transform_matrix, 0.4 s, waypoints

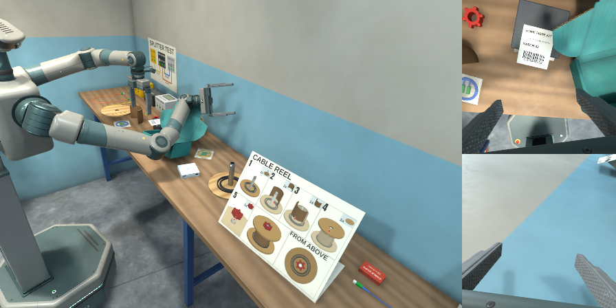R 811 -527 304, 35 -90 25, -15 -32 -94, 128. L 577 -94 181, 0 0 -100, 0 -100 0, 128. Base. Camera -222 -1321 755, 69 51 -51, 63 -77 8
right matrix: -0.923 -0.152 0.354 0.811 -0.294 -0.318 -0.901 -0.527 0.250 -0.936 0.249 0.304; gripper: 0.128
left matrix: 1.000 0.000 -0.002 0.577 0.000 -1.000 0.001 -0.094 -0.002 -0.001 -1.000 0.181; gripper: 0.128
base: 0.000 0.000 0.000

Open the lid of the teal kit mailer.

right matrix: -0.747 0.221 0.627 0.829 -0.614 -0.592 -0.522 -0.513 0.256 -0.775 0.578 0.305
left matrix: 1.000 0.001 -0.001 0.578 0.001 -1.000 0.001 -0.095 -0.001 -0.001 -1.000 0.180
